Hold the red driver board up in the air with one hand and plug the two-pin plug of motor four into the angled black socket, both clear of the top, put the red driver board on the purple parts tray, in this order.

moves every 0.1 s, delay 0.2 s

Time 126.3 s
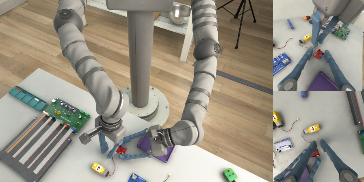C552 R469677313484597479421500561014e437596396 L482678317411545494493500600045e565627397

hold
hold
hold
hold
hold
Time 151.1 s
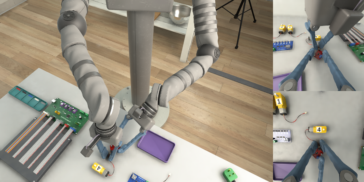C552 R470680311494598482406500534010e440598397 L477677318436551443434500575031e576647416

hold
hold
hold
hold
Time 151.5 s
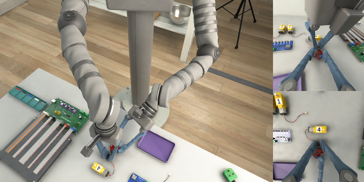C552 R470680311494598482406500534010e440598397 L477677318436551443434500575031e576647416

hold
hold
hold
hold
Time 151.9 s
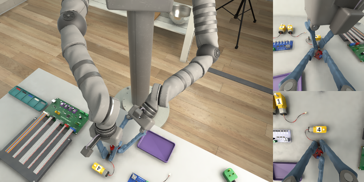C552 R470680311494598482406500534010e440598397 L477677318436551443434500575031e576647416

hold
hold
hold
hold
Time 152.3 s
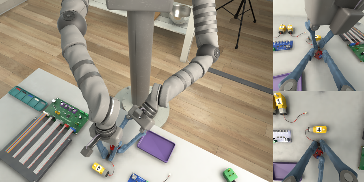C552 R470680311494598482406500534010e440598397 L477677318436551443434500575031e576647416

hold
hold
hold
R500500500500501500500 L501499500
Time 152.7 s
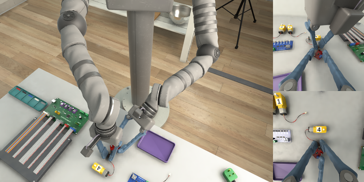C552 R470680311494598482406500534010e440598397 L477677318436551443434500575031e576647416

R499500499500502500500 L501498501
R499500498 L502497502
R498500497 L503497504
R499501497 L504497506
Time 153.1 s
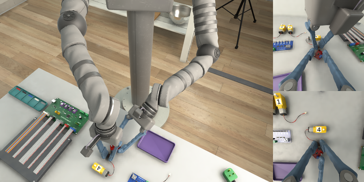C552 R470680311494598482406500535010e440598397 L477677318436551443434500575031e576647416

R499502498 L504498507
R500503499 L503499506
R499504499 L502500504
hold
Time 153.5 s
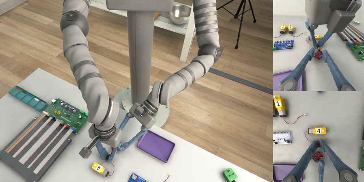C552 R469680310494598482406500535010e443598397 L478676320436551443434500575031e579647417

R500502500 L501501501
hold
hold
hold
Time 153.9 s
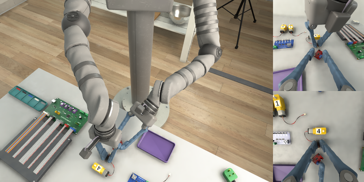C552 R469681310494598482406500535010e443598397 L479676321436551443434500575031e579647418

R500500498497499501500 L501500501
R500499498494498503500 L503499503
R499498498490498504500 L505498505
R500497499487499505500 L507497507
R499497500485500505500 L507497507
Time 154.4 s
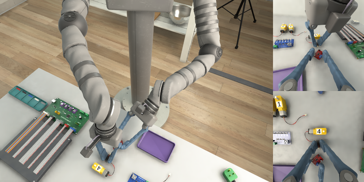C552 R469681309491597477406500534010e438598397 L480676322436551443434500575031e580648418

R500498500486500505500 L506497506
R500501500490500503500
R501502500
R500503500
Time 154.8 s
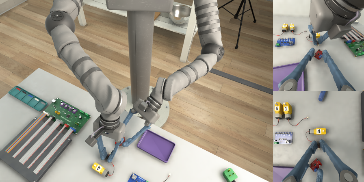C552 R469680309486591461406500534010e428598397 L482675324436551443434500575031e583648420

hold
hold
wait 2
R500502500500500500497
R500502501
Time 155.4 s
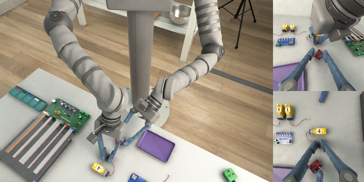C552 R469680309486591460406500534010e428598398 L482675324436551443434500575031e583648420

R500502501500500500497
R500502501501500500497
R501502500501500500503
hold
hold
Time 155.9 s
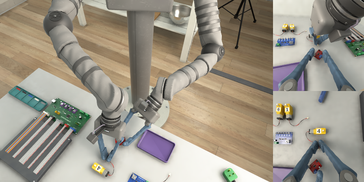C552 R469680309486591460406500534003e428598398 L482675324436551443434500575031e583648420

hold
R501501500500500500495
hold
hold
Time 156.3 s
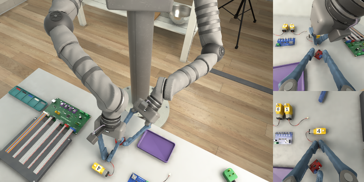C552 R469680309486591461406500534003e428598398 L482675324436551443434500575031e583648420

hold
hold
R500501500
hold
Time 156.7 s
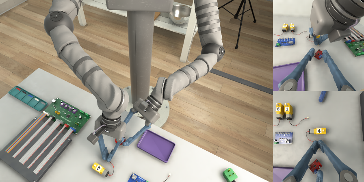C552 R469680309486591461406500534000e428598398 L482675324436551443434500575031e583648420

hold
hold
hold
hold
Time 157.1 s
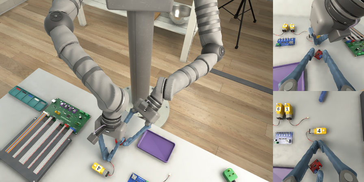C552 R469680309486591461406500534000e428598398 L482675324436551443434500575031e583648420

hold
R500500500
R500498500
R500496500
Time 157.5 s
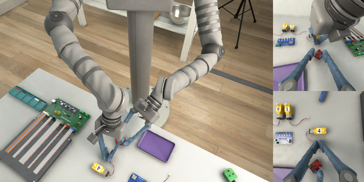C552 R469680309486591461406500534000e428598398 L482675324436551443434500575031e583648420

R499494500
R499495500
R500496500
hold
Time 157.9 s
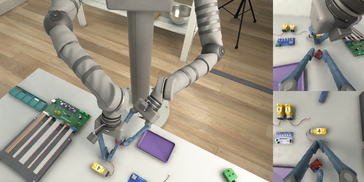C552 R469679309486591461406500534000e428597397 L482675324436551443434500575031e583648420

hold
R500499500
hold
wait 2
R501499499500503498500 L502499499498501499500
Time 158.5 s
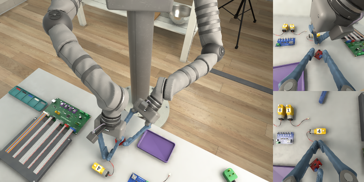C552 R469678309486591461406500534000e427597397 L482675324436551443434500575031e583648420

R502498499500506496500 L504497499497502498500
R503496499500512492500 L508493498494504496500
R504494500500517489500 L511490497491506494500
R504492499501522487500 L514488495488507493500
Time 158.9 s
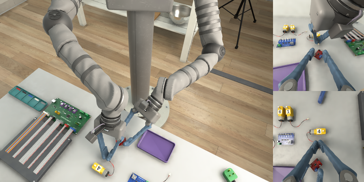C552 R470678309487591462408503540000e428597397 L483674324436550442435504576031e584647419

R505492499501525486500 L515487493487508492500
R506492499502526485500 L514488492487508492500
R506493499502526486500 L513488491487508491500
R505494499503526486500 L511489489487508491500
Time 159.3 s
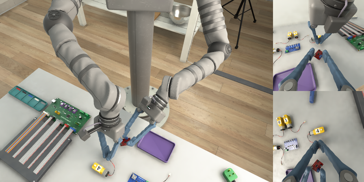C552 R471675309492594466424516563000e428597397 L487670322435548441443521580031e590643417

R506495499503526487500 L510491488487508491500
R506496499503526487500 L509492486487508491500
R506496499503526487500 L508494485487507491500
R505497499504526488500 L507494483487507491500
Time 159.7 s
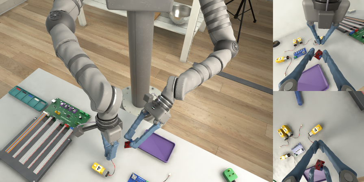C552 R473673309497595470447523581000e430598397 L491667319435546440452536580031e594639415

R505498499504526488500 L504496484488506491500
R505499499505525489500 L501497486490505493500
R506499500505524489500 L498499489492504494500
R504499499504519492500 L494501494
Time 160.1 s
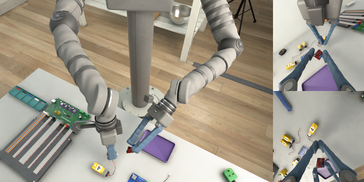C552 R475672308502597475478525594000e433598397 L493665313435544438464553577031e595635412

R503500500503514494500 L492502497
R502500500501508497500 L490503499
R501500500 L491503500
L493503500
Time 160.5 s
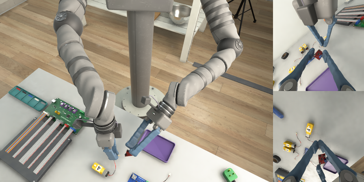C552 R476672308506598479502521598000e437598397 L490665311435544438468558575031e593633409

L495502500
L497501500
hold
hold
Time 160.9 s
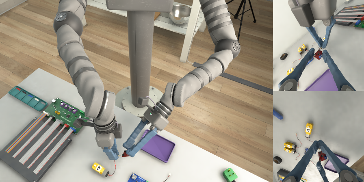C552 R476672308506597479503521598000e436598397 L488666311435544438468558575031e591634409

hold
L498501500
L497502500
L496502500
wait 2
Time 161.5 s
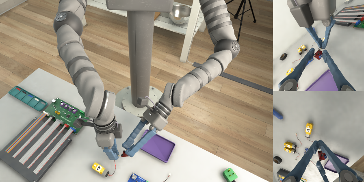C552 R476672308506597479503521598000e436598397 L488666311435544438468558575031e590635409

hold
hold
hold
L501500500
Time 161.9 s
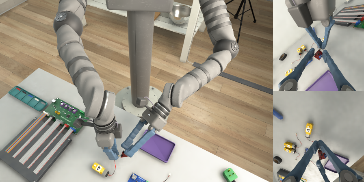C552 R476672308506597479503521598000e436598397 L487667311435544438468558575031e590635409

L503499500
R500500500500499500500 L506498500
R500500500500498501500 L508497501501500501500
R499500501500494503500 L507498504503499503500
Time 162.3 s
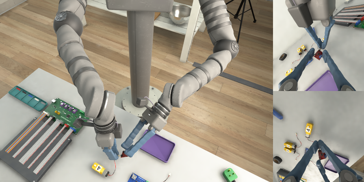C552 R476672308506597479503521598000e436598397 L488666311435544438468558575031e591635409

R499501501500489505500 L504499507505497505500
R498501502499483507500 L500502510508495507500
R497502503499479508500 L498505512510494508500
R496502503499476510500 L496506513512493510500
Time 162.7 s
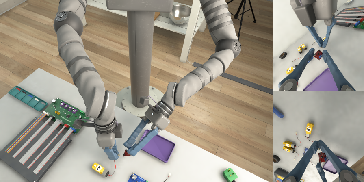C552 R476672308505598479494521598000e437598397 L490666313434544438464554576031e593636411

R496503503500476510500 L495507513512493510500
R497504503500475510500 L495507512512493510500
R497505504501476510500 L494508511512493510500
R496506504501475511500 L493510510512493510500
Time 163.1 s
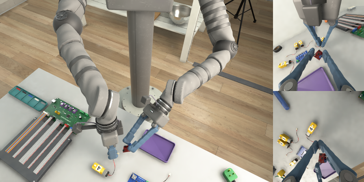C552 R475673309500598478469521593000e437597397 L489667316434544439454541579031e591639414

R497506503501476511500 L492511509512493510500
R497507503501475510500 L492512508512493510500
R497507503502476510500 L492512506512493510500
R497507503502476510500 L491513505511493509500
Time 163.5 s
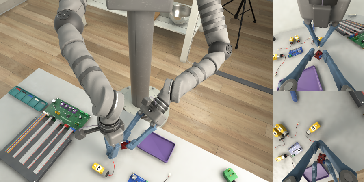C552 R474675310494597478439513578000e438597397 L486671320434545440443521579031e588645419

R497507503502478510500 L491513504510494508500
R498506502502483507500 L491511503508495506500
R498505502501488505500 L492509500505497504500
R499502501501493503500 L493506498503498502500
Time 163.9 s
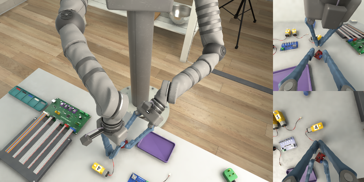C552 R473677311489597478420505560000e439597397 L483675322433545441436506577031e584649421

hold
R500500500 L498501498
hold
hold
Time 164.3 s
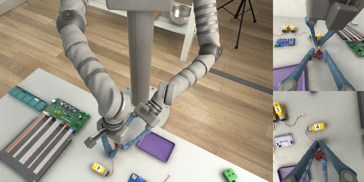C552 R472678312487597478414500551000e440597397 L481677321434546441434500575031e580650421

hold
L499500499
L498500498
L497500496
R500501500 L497500496
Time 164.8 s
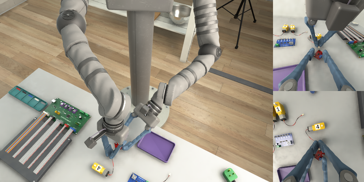C552 R472679312487597478414500551000e440597397 L481677321434546441434500575031e580650421

L497500496
R500502500 L498500497
hold
L499500499
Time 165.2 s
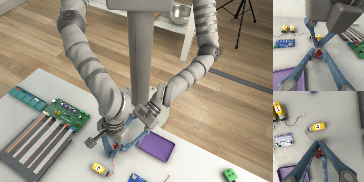C552 R472679312487597478414500551000e440597397 L480677320434546441434500575031e579649420

hold
hold
L500500499
L500500498
hold
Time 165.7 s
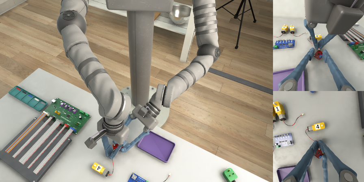C552 R472679312487597478414500551000e440597397 L480677319434546441434500575031e578649420

R500501500500500500510
R500501500500500500507
hold
hold
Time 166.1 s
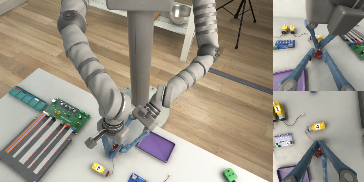C552 R472679312487597478414500551000e440597397 L480677319434546441434500575031e578649419

hold
hold
hold
hold
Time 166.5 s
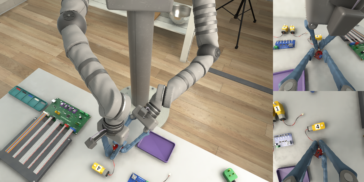C552 R472679312487597478414500551004e440597397 L480677319434546441434500575031e578649419

hold
hold
R500500499
R500501499
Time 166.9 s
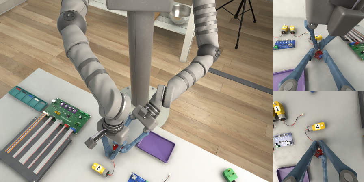C552 R472679312487597478414500551004e440597397 L480677319434546441434500575031e578649419

hold
hold
hold
R501501500500500500495
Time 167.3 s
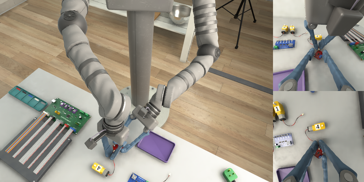C552 R472680312487597478414500551004e441597397 L480677319434546441434500575031e578649419

hold
hold
R500500500
hold
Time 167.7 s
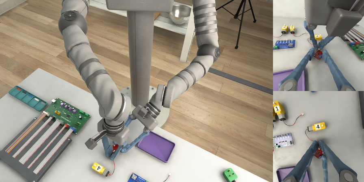C552 R472680312487597478414500551004e441598397 L480677319434546441434500575031e578649419

hold
hold
hold
hold
